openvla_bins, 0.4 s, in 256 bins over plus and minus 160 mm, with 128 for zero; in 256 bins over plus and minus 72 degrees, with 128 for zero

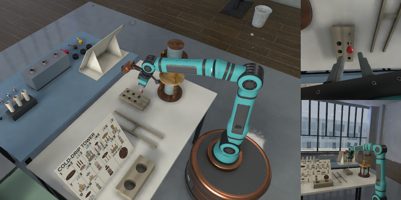R -56 -83 1570, -25 57 78, -33 71 -62, 34. Base. Camera 1340, 2 -66 -75

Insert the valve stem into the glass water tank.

128 138 141 129 124 131 79 128 128 128
